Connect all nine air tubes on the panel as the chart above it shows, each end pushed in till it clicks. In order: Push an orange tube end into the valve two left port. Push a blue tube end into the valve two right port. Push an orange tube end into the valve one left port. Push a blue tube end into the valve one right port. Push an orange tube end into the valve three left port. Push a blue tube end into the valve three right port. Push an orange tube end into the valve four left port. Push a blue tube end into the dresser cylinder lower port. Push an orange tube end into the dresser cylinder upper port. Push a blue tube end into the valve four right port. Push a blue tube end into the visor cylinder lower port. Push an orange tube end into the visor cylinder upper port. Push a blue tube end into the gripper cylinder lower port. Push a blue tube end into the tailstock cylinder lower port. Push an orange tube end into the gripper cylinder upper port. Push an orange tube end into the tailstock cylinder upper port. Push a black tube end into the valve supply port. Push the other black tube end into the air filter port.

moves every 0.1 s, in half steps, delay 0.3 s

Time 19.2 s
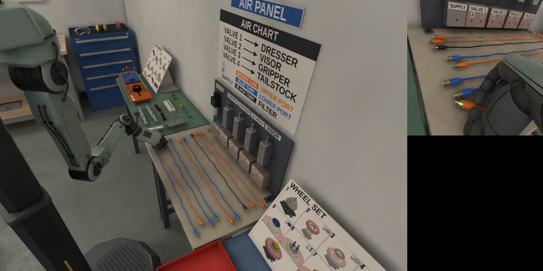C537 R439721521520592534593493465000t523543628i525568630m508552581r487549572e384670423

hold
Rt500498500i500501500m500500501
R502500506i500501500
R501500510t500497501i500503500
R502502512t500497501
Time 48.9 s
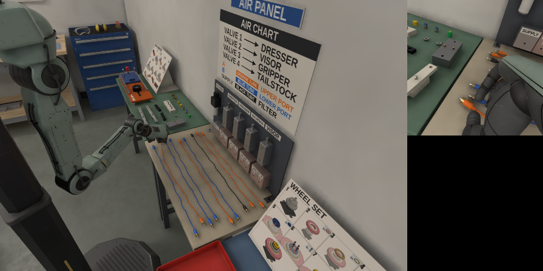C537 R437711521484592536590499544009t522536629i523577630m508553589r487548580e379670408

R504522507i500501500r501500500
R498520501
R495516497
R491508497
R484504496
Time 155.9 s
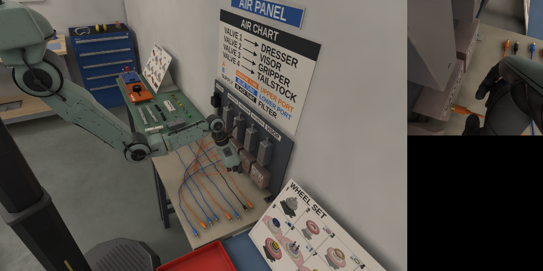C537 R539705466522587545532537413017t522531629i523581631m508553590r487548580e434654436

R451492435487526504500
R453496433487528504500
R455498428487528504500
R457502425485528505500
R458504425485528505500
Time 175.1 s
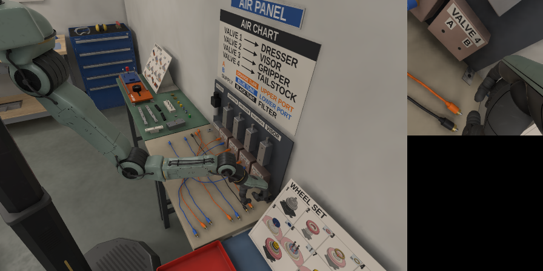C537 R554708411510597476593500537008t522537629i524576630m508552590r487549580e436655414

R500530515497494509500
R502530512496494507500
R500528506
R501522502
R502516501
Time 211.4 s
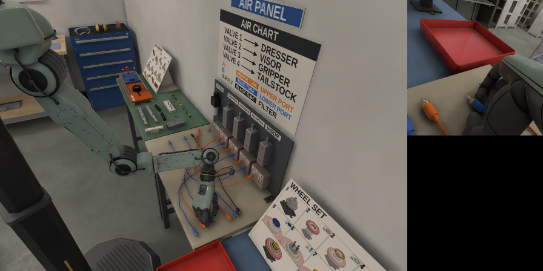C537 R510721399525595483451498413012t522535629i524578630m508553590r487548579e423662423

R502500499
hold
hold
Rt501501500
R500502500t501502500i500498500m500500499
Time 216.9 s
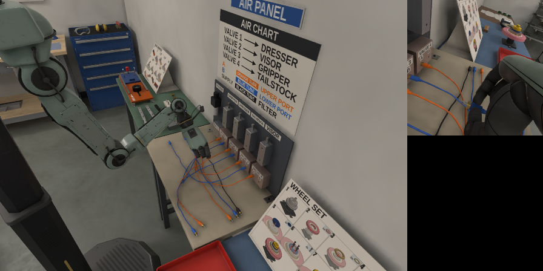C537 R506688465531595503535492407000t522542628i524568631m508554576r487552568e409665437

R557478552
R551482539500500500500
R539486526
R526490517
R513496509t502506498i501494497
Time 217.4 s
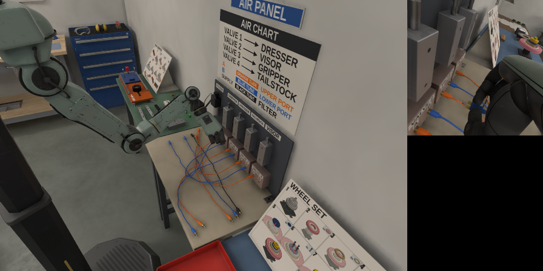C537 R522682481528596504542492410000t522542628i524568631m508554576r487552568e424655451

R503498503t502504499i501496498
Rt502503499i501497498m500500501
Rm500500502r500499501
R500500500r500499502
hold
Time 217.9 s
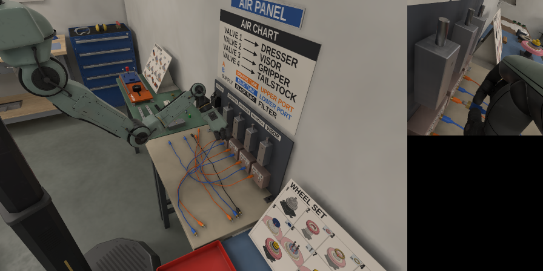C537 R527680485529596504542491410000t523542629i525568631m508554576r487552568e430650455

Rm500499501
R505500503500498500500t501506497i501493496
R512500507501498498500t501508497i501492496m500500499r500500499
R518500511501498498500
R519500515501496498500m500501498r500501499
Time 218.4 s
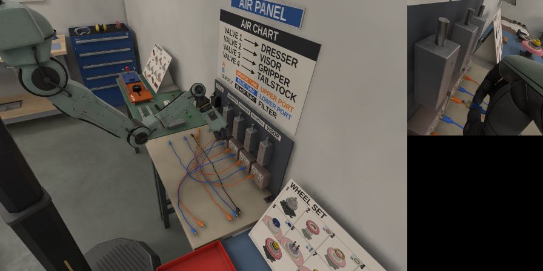C537 R527680485529596504542491410000t523542629i525568631m508553578r487551569e430650455

R518500511r500501499
R515500508
R510500505
R507500504
R507500504
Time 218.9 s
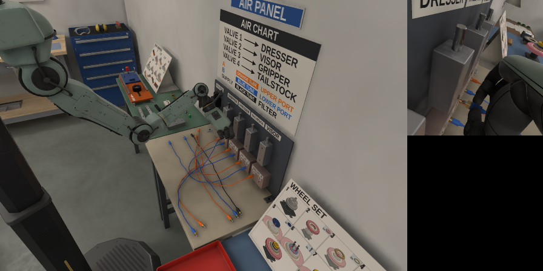C537 R532680488530595506544491411000t523542628i524568631m508554576r487552568e432648457

R507500504
R507500504
R507500502
R507498504t502508496i502491495
R508498506t502510495i502489494
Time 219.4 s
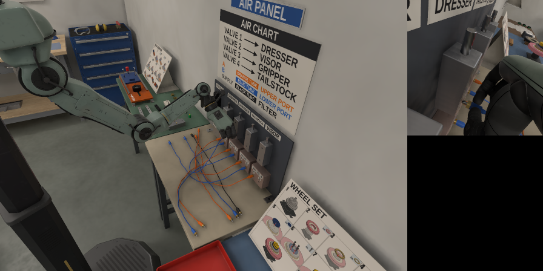C537 R534680489530595506544491411000t523542628i524568631m508554576r487552568e434646458

R512500507t502512494i502488493
R517500507t503513494i503486493
R517500509t503514493i503485491
R518500511t504516492i503483490
R519500513t505516492
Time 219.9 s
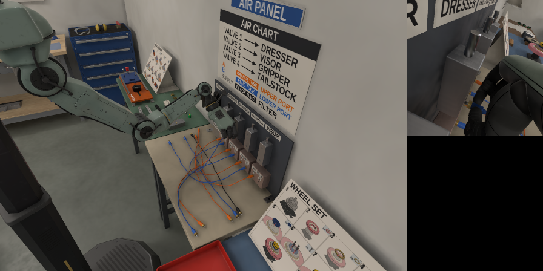C537 R535680489530595506544491411000t522543628i524568631m508554576r487552568e435645459

R514500511
R506500506
R501500504t505515492
R499500502500498500500
hold
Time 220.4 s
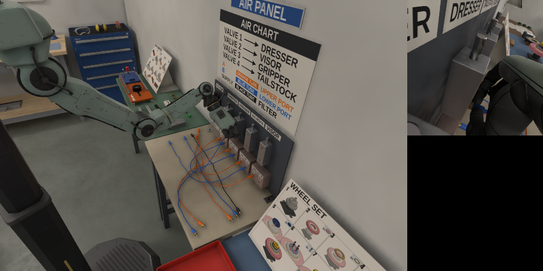C537 R537680490530595506544491410000t520544628i525568631m508554576r487552568e437644459

hold
Rt502510495i501489494
Rt500502499i500498499
Rt500499500i501500500
Ri501501500
Rt501499500
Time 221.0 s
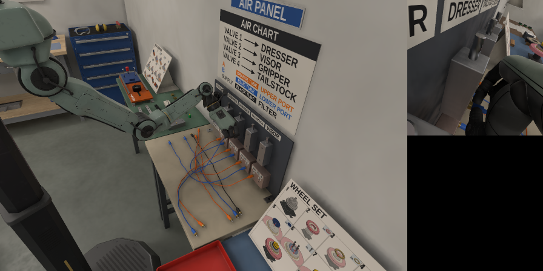C537 R537680490530595506544491411000t520543628i524568631m508554576r487552568e436644459

Rt501499500i500500499
Rt500496500i499503499
Rt501492500i499509499m500499505r500498505
R500500500t501490500i498513499m500498509r500497508
Rt501493501i498508500m500498509r500497508
Rt501497501m500500507r500499506
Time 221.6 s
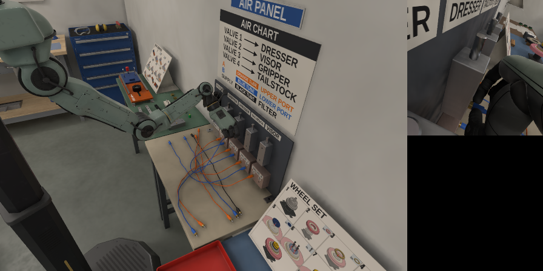C537 R537680490530595506545492411003t521541628i525571631m508554576r487552568e436644459

Ri500499501m500500504r500500504
R499498498m500501503
R495496497
R491490497m500500501
R486486494
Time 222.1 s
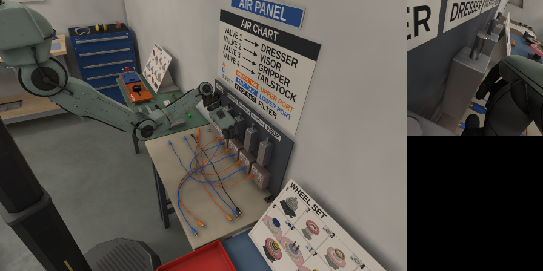C537 R537680490530595506545491411016t522531629i523581631m508552588r487548579e436644459

R482482489
R478482482
R473484473500502500500
R473490458501506498500
R472494448501510498500
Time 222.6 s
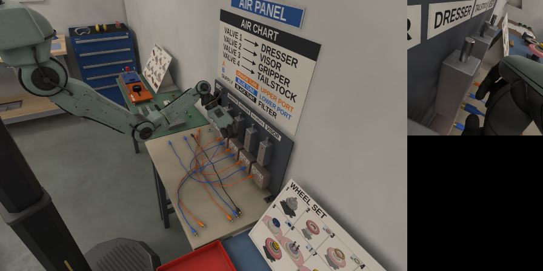C537 R533676488530595506545492411016t522531629i523581631m508552590r487549579e433647457

R474500435502516499500
R477508425504520499500
R481516418504524499500
R485520415503526497500
R488524414503526497500
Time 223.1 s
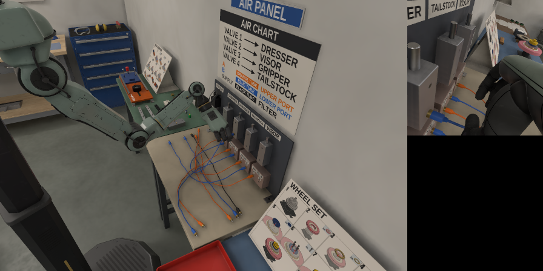C537 R526674476532594505538492408016t522531629i523581631m508552590r487549579e428653451

R491528415504524499500
R493532416504524499500
R496534418502524499500
R496536418502524501500
R498536419503524503500
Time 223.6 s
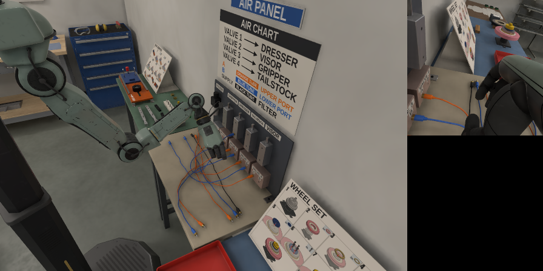C537 R522680452535594502515496401016t522531629i523581631m508552590r487549579e424659440

R499538421501524504500
R499540421501526504500
R500546423501526504500
R500548425499524504500
R502548430499522502500
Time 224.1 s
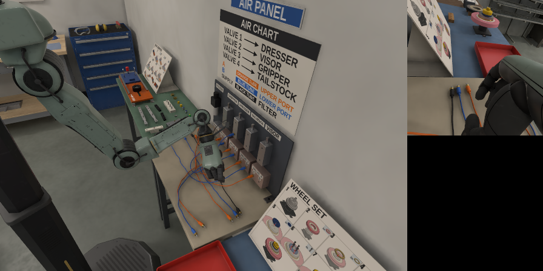C537 R521692427534594496490500401016t522531629i523581631m508552590r487549579e423661431

R500546439501518502500
R499542450501512502500
R499536463500508500500
R499526475
R498518486
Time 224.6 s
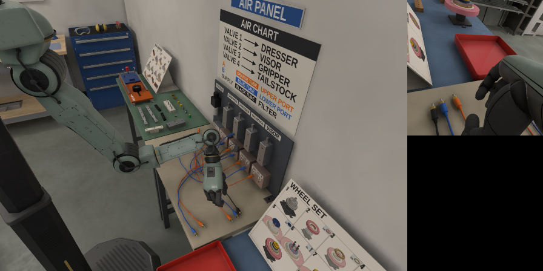C537 R522705408529595491470500405016t522531629i523581631m508552590r487549579e426660425

hold
hold
hold
hold
R509508495
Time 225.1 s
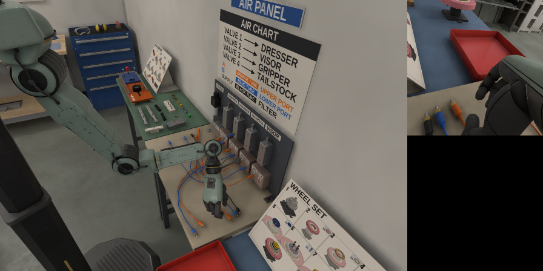C537 R521710403529595490468500405016t522531629i523581631m508552590r487549579e426660424

R519516488
R525522486500498500500
R525522486
R515522489
R506520494
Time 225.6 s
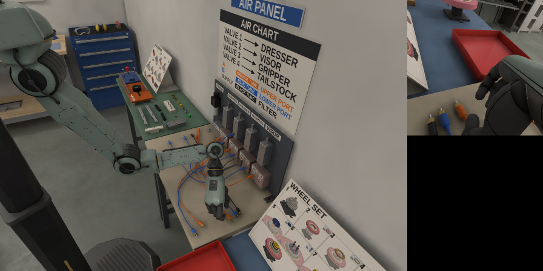C537 R525714401529595490468500405016t522531629i523581631m508552590r487549579e429659424

R502516499
R500516500500500500500
R500516500
R500512500
R500506500
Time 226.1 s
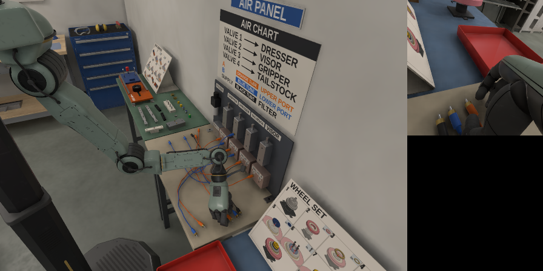C537 R527719399529595490468500405016t522531629i523581631m508552590r487549579e431658423

hold
hold
hold
Rt500504500i500496500
R498502501t500505500i501495500
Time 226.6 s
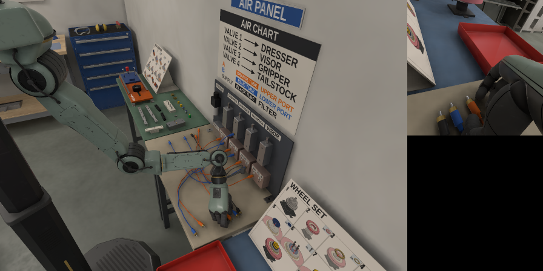C537 R527721399529595490469500405016t522531629i523581631m508552590r487549579e432658423

hold
R500502500i500498500
hold
Rt500502500
Rt500500499i501497499m500500499
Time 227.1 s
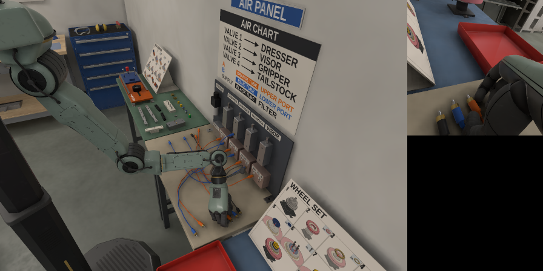C537 R527721399529595490469500405009t523536629i524576631m508552590r487549579e431658423

Rt500503499i501494498m500500496r500500497
Rt500504499i501493498
Rm500500496r500500496
Rt500501500i500499500m500500496r500500497
Ri500500501m500500496r500500497
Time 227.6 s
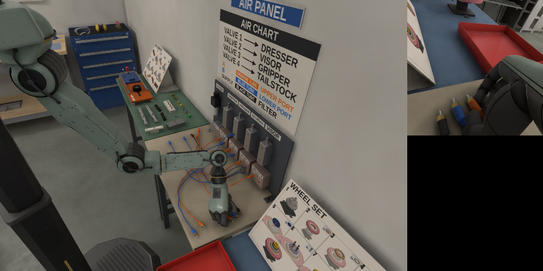C537 R527721399529595491469500405005t523538628i524572629m508552587r487549578e432658423

Rr500501497
R500502500r500501499
Rm500500501
Rt500500501m500500503r500500502
Rr500499503
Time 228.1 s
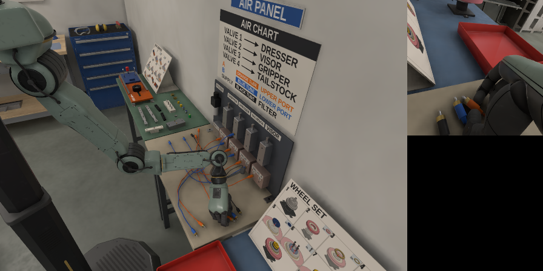C537 R527721399529595490468500405003t523539628i525570630m508552581r487549572e432658423

Rm500500503
Rm500500503r500500502
Rt500502500i500498500
Rt500504499i500495499m500500499r500500499
Rt500507497i501493497m500500496r500500497
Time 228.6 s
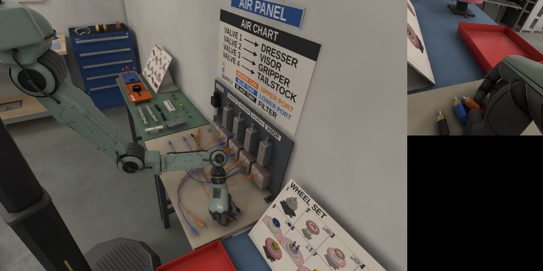C537 R527721399529595490469500405003t523539628i525570630m508552585r487549576e432658423

Rr500500497
Rt501507498i501494497m500500496r500500497
Rm500500496r500501497
Rr500501497
Rm500500497r500501497
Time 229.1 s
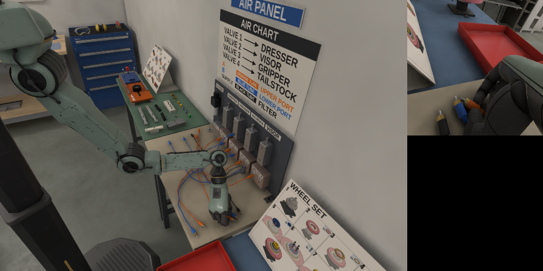C537 R527721399529595490468500405000t522541627i525568629m508552582r487549573e432658423

hold
Rt501507498m500501498r500501498
hold
R498500501m500501498
R492498502
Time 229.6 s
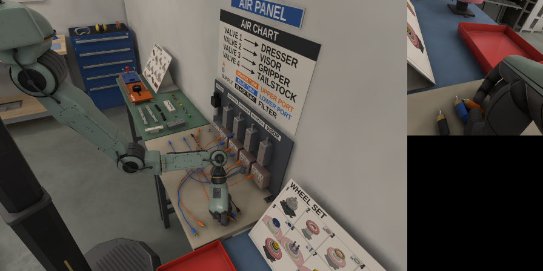C537 R527721399529595490468500405000t522541628i525568630m508553577r487551569e432658423

R485492507t501505498i501494498m500501499
R481484512t501503499i500496499
R474478518500498500500i500497499m500500501
R465474523498494501500m500499502r500500501
R461468531498490499500i501496498
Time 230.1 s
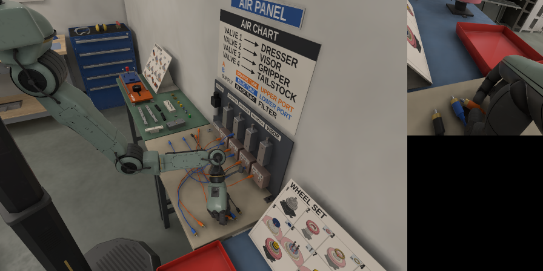C537 R524719401529595490468500405001t521541628i524568630m508554575r487551568e429659424

R456462541496486499500t501504499m500500501
R454458549496480501500t501505498i501495497m500501500
R456456555496478499500t502506498i501494497m500501499r500500499
R461454558496476499500
R465452563494476500500t502507497i501493497
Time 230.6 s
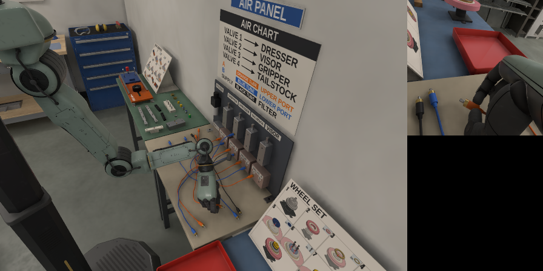C537 R513709410531595492480498402000t521541628i525568630m508554577r487551569e415665425

R470452566494476500500m500500499
R475452570494476500500
R480452571494474502500
R485452576496474501500
R492452578496476499500
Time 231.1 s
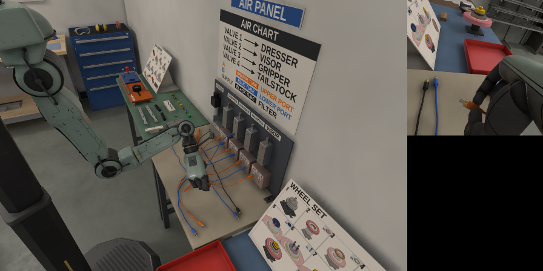C537 R504696428534594493502492400000t521542628i525567630m508554576r487551568e405667427

R498452576494476500500
R506454575494474502500
R510456574494474502500
R518456574494478502500i501494497r500501499
R524458572496480501500t501504499i500496499
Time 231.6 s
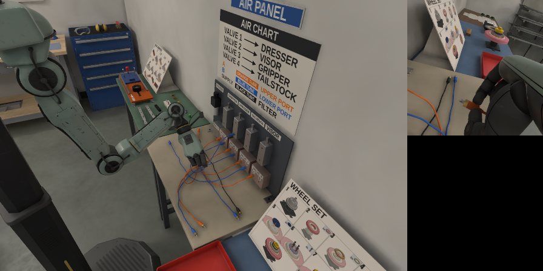C537 R502684447534594496523487404000t521542628i525567630m508554576r487551568e405667431

R530460572496484501500i500497499
R538462570499490502500m500499501r500499501
R545464566m500499502r500499502
R550466560500498500500i501496497
R552470553500498500500t501505498i501495497
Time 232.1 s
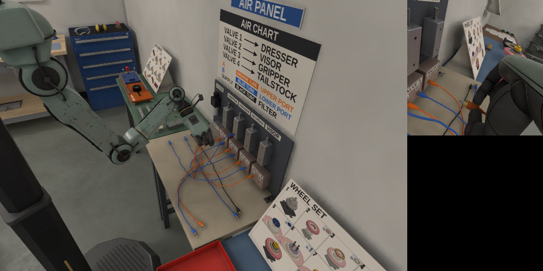C537 R510671469533594497541483411000t521541629i524568631m508554576r487552567e416660445

R549476544t502506497m500501499r500500499
R541482532t502507497i501494497
R529488520i501493497
R517492509i501494497m500500499r500501499
R507496502t501506498
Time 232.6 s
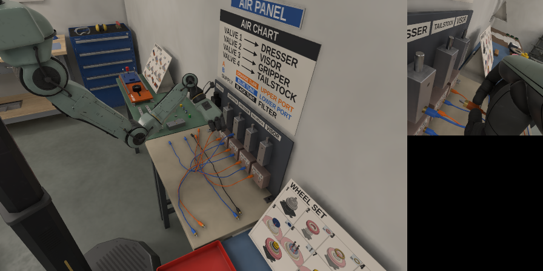C537 R523664482532595497542483411000t521542628i525567631m508554577r487551568e428650457

Rt501503499i500497499
R500500500m500500501r500499501
Rm500499502r500499502
Ri501497498
hold
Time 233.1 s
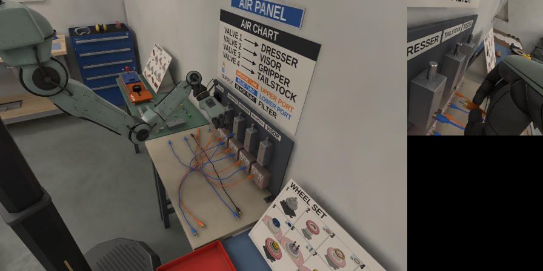C537 R525663484533594497542483411000t521541629i524567631m508554576r487552567e430649458

hold
R506500505
R513500509t502506497i501495497m500500501r500500501
R521500513500502500500t502508496i501492496
R523500514m500501499r500500499
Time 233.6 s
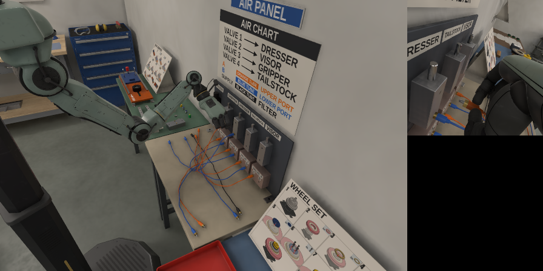C537 R525663484533594497542483411000t521541629i525568631m508553578r487551569e430649458

R519498513t502508497m500501498
R513498509
R510500505r500501499
R509500503m500500499
R509498503
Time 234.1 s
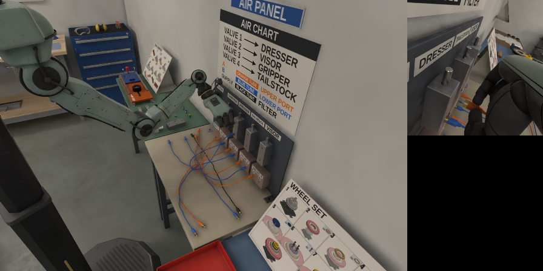C537 R531663487533594497542483411000t521542628i525567631m508554577r487551568e434644461

R507500504
R507500504
R507498504
R507498504t502509496i502492495
R507500504t502511495i502490494
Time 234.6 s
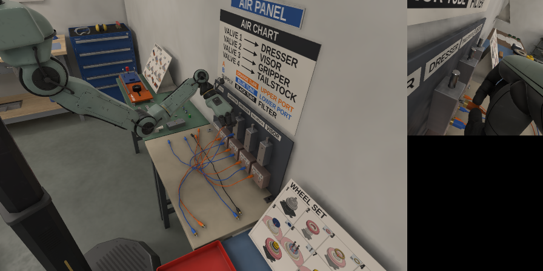C537 R533663488533594497542483411000t522542628i525567631m508554576r487552568e436643462

R512502507t502513494i502488493
R515500508t503514493i502487492
R517500509t504515493i503485491
R518500511t505516492i504483490
R516500512
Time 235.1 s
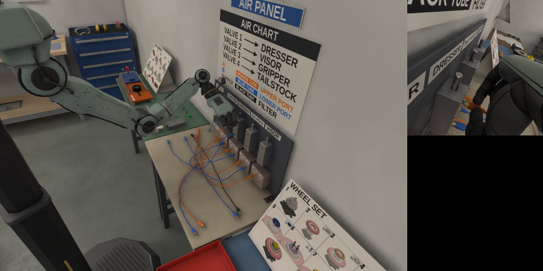C537 R534663489533594497541483411000t520543628i524567631m508554576r487552568e437642463

hold
R506500505t505516492
R501500504
R501500504
R501500504
